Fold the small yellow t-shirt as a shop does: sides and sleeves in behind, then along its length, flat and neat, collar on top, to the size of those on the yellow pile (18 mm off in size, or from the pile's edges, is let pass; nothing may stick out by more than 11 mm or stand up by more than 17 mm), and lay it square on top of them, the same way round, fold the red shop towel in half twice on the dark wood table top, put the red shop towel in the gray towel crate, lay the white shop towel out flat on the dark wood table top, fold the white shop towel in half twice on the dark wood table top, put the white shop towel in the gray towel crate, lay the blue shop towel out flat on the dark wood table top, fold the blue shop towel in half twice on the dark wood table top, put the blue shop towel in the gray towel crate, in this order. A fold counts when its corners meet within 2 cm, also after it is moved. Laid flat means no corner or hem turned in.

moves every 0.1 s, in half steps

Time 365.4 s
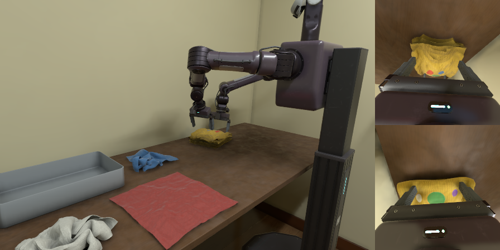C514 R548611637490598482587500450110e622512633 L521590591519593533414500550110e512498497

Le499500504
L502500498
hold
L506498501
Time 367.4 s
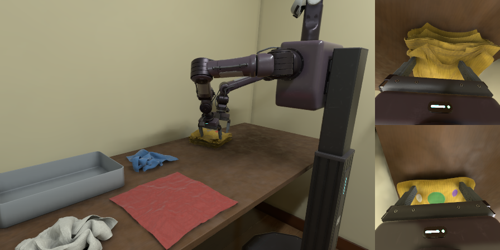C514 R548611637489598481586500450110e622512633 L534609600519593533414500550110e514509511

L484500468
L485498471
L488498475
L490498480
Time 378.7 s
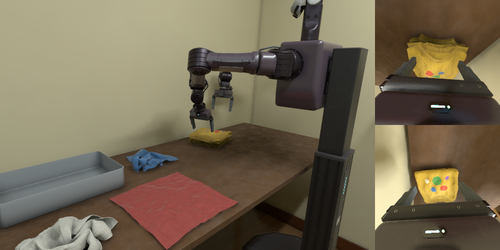C514 R552575644490598481586500450110e630491638 L521593591519593533413500550110e512499499

L498462489
L501480494
hold
hold
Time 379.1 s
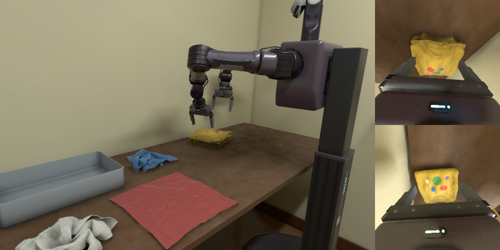C514 R552575644490598482586500450110e630491638 L520588590519593533414500550110e512497497

hold
L502498498
hold
R505498497500500500494 L502498498500500500494
R518500491500504500500 L504494491500504502500
R533500486500508502482 L506488479497508504481
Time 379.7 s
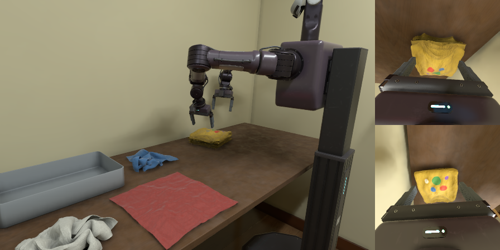C514 R553575643489598482586500449109e632491639 L521588589519593532414500551104e511496496

R553502478500510502500 L510482467495510503500
R567504470498514502485 L512476460493514505488
R573506469498516502500 L513476456493516507500
R573504469498516502487 L513476456493516505487
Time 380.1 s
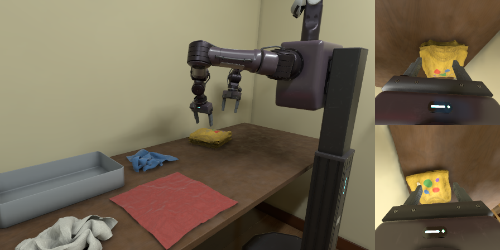C514 R566576638486597482580501440079e648493645 L523583581518595526420499560079e512493492

R571504469498516500500 L511478455493516505500
R569506471498514500494 L508478457493516505494e504476491
R556504474498512502500 L509482465493512505500
R540502481498508502500 L507486475495508503500
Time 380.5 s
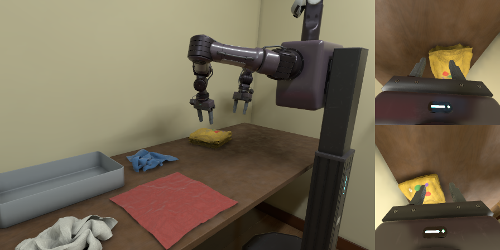C514 R580577632483597483573501432061e664495647 L524579573517597519427499568060e512489488

R522500490498504500500 L503492486498504502500
L501498494
hold
hold
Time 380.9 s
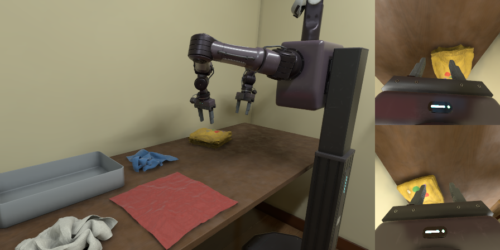C514 R582578631483597482572500431061e667496647 L525578571517597518428500569060e512488487

hold
hold
B500501500
B498506500
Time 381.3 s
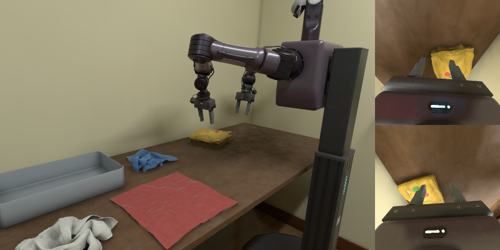C514 R583578631483597482572500431061e667496647 L525578571517597518428500569060e512488487

R500500498 B496512500
B494518499
B493524499
B491531500
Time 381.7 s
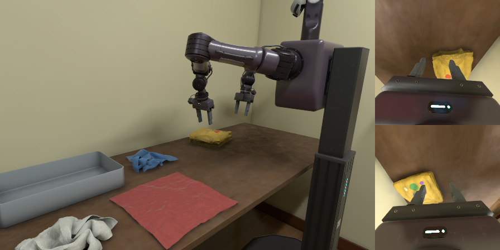C514 R580578624483597482572500431061e664496640 L522578565517597518428500570060e509488480

B489536500
B487541499
B486545499
B485550499
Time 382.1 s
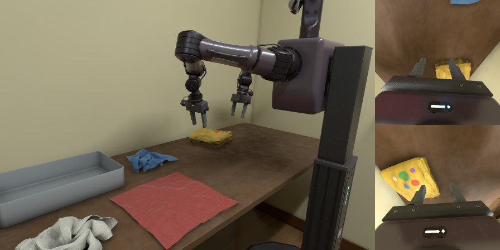C514 R571578608483597482572500430061e656496623 L513578548517597518428500570060e500488464

B484554499
B483558498
B482560498
B481563499
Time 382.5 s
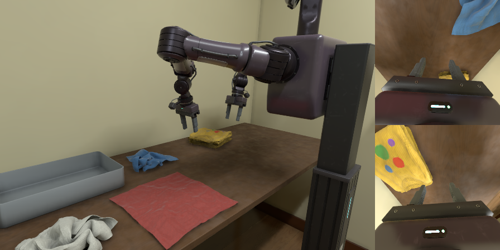C514 R559578585483597482571500430061e644496600 L501578526517597518429500570060e488488441

B480565499
B480567498
B480567498
B479567499
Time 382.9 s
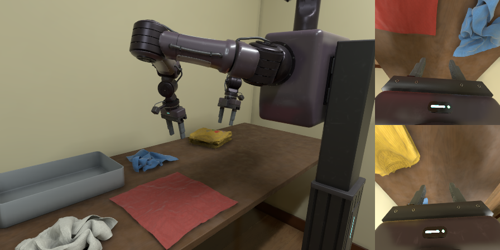C514 R546578558483597482571500430061e630496573 L487578499517597518429500570060e474488415

B479567499
B480566498
B481565498
B481563499
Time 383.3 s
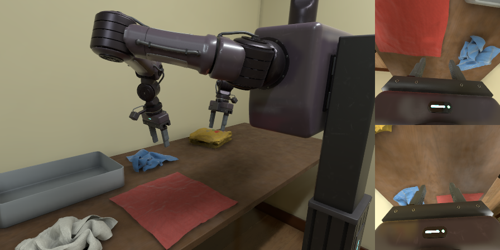C514 R532578531483597483571500429061e617496546 L473578473517597518429500571060e459488389

B482560499
B483557499
B484553499
B485548499
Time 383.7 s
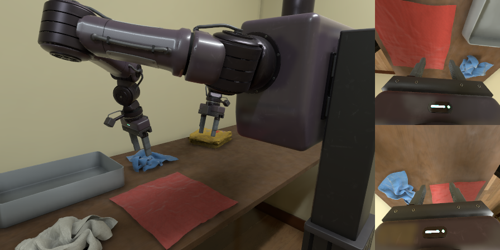C514 R519578508483597483571500429061e604496522 L460578449517597518429500571060e447488366

B486544499
B488539499
B490534499
B492529499
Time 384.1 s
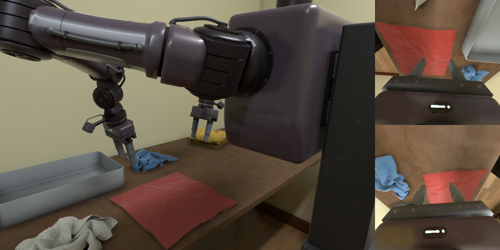C514 R511578492483597483570500429061e596496506 L452578433517597518430499571060e438488350

B493523499
B495517500
B497510500
B498504500
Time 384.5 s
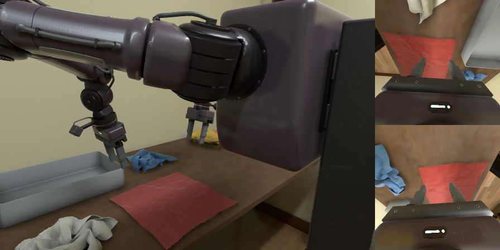C514 R507578484483597483570500429061e592496499 L448578426517597518430500571060e434488343

hold
hold
hold
hold
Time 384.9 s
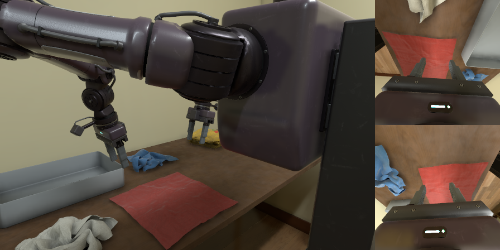C514 R508578485483597483570500429061e592496499 L449578427517597518430500571060e434488343

hold
R490512500502500498496 L497512506498500502496
R479530504502500498488 L493530515495500505488
R466550510503500496500 L487548526492500509500
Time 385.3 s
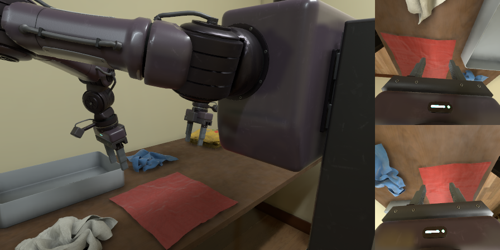C514 R505581485483597483570500429055e589497499 L447581428516597516430500571060e434489347

R457562512505498495485 L482560531490498510480
R453566511505498495500 L479566533490498510500
R453564511507500495492 L479566533490498510492
R453564509507500497500 L481564533489500512500
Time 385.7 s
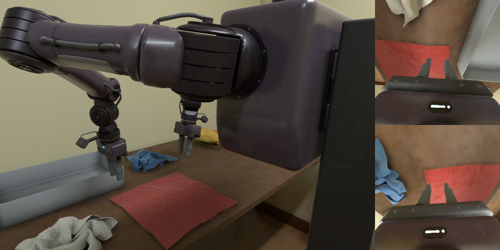C514 R495595488488598487571499429032e574502497 L443596436509599508429501570032e435494362

R455562510507498497496 L482560531491500513496e523524580
R464550509505498497500 L485548524492498509500
R475534505 L491534517495498507500
R487518502502500498500 L496518509
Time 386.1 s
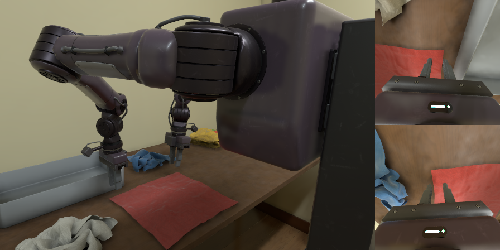C514 R486607490490599489572499430028e562508494 L439607442502600502428500570028e439499376

hold
hold
L502496498500500500500
hold
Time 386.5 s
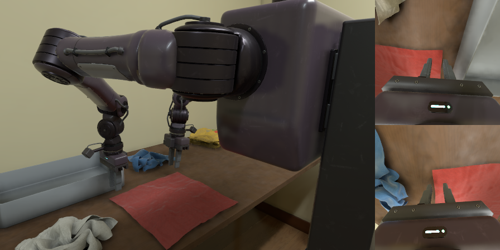C514 R486608490491599490572500430028e560508493 L439608442501600501428500570028e440499376

hold
R502504500 L500504498
R504508499 L500510498
R506514499 L500516498
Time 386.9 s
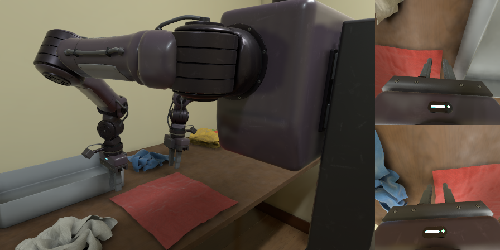C514 R486609491491599490572500430028e560509493 L439609442501600501428500570028e440500377

R506520501e493504495 L500520498
R506522501 L500522498
R504520503 L498522498
R504522501 L498522498
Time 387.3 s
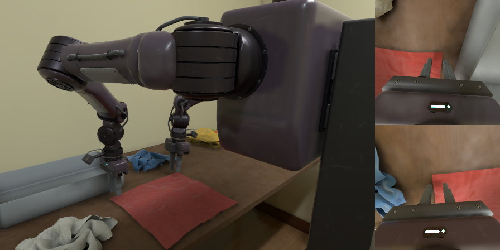C514 R487614491491599490572500430028e560510493 L439614442501600501428500570028e441503378

R504520499 L500522498
R504516499 L500518498
R504510501 L500512498
R504504501
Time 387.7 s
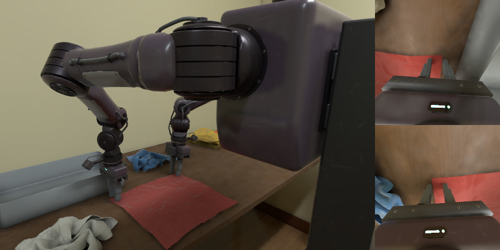C514 R487617492491599490572500430028e559512492 L438618442501600501428500570028e441506379

R502500498
hold
hold
R502500498 L502500500
R502502498 L502502500
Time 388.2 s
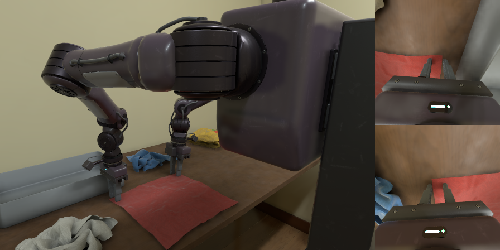C514 R487618492491599490572500430028e559513492 L438618442501600501428500570028e441506379

R500504498 L502504498
hold
R503504496
R502504498
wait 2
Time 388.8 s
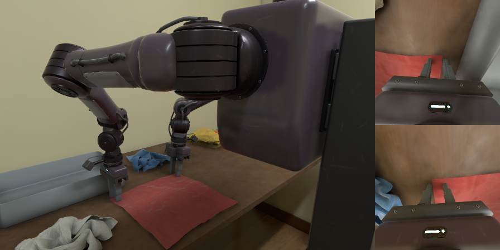C514 R487618492491599490572500430028e559513492 L438618442501600501428500570028e442506380

R502504498500500502492 L500504498500500500493
hold
R502504498500500500491
hold
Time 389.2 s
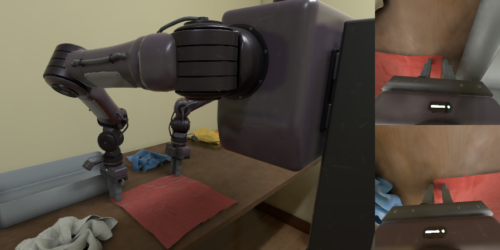C514 R487618492491599490572500430020e559513492 L438618442501600501428500570022e442506380

hold
hold
R502504498500500500493 L503504496500500500490
R505504497 L503504494500500500490
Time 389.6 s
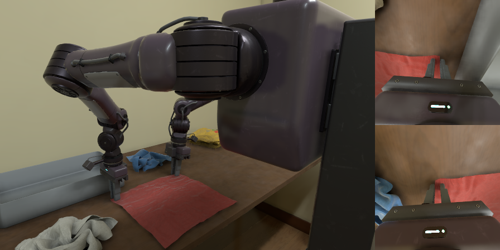C514 R487618492491599490572500430014e559513492 L438618442501600501428500570013e442506380

R507504493500500500494 L505504493500500500495
R508504491 L508504491
R510504492500500500495 L508504489
R510504492 L508504489
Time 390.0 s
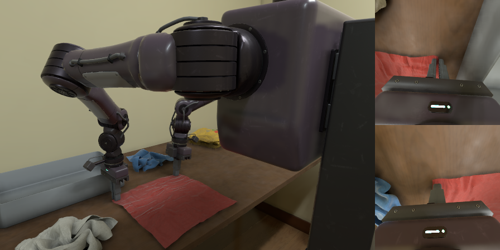C514 R488618491490599490572500430000e560513492 L439618442501600501428500570006e441506379

R507504493 L506504491
R508504491 L506504491
R510504492 L508504491
hold
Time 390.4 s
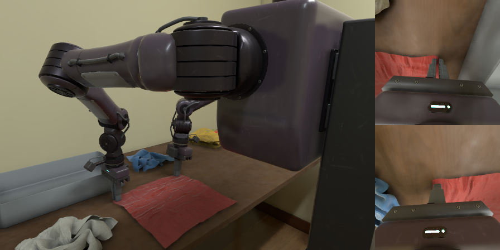C514 R489618490490599490572500430000e561513493 L440618441501600501428500570006e441506378

hold
L503504494500500500495
hold
hold
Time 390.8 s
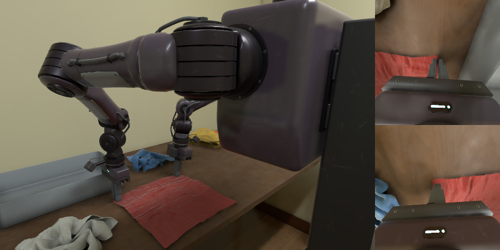C514 R489618490490599490572500430000e561513493 L440618441501600502428499570005e441506378

hold
hold
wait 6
R505500497
R505496497
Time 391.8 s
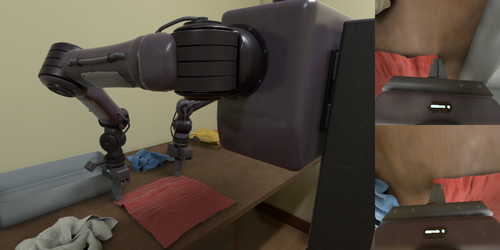C514 R489618489490599490572500430000e561513493 L441618441501600502428500570001e441506378

R502490498
R500486498500500500512
R500484498500500498500
R502486498501502494532
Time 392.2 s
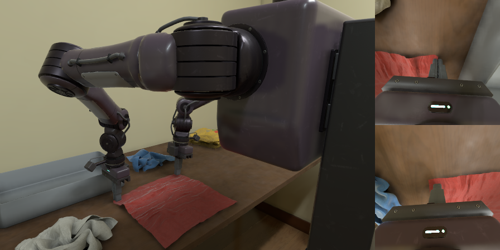C514 R490616489491599490572499430000e562512493 L441618441501600501428500570001e441506378

R502490498502502490500
R505494497502500488500
R502498498502500492500
R502498498
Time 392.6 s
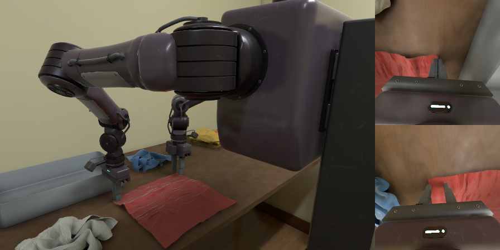C514 R490615489498600491571495430032e558511492 L441618441501600501428500570001e441506378

hold
hold
hold
hold
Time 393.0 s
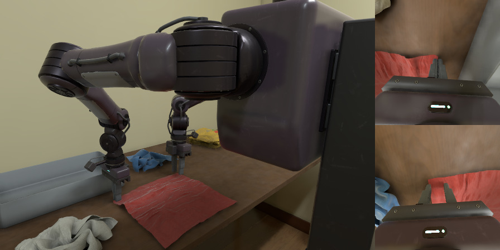C514 R490614489498600491571495430032e558511492 L441618441501600501428500570001e441506378

R498502502
R493504505
R491506504
R491508504
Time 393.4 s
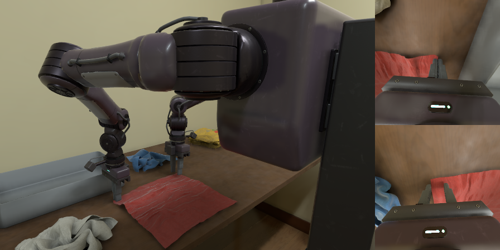C514 R488616491498600491571495430032e556512491 L441618441501600501428500570001e441506378

R495510503
R498512500
R500510498
R502508498
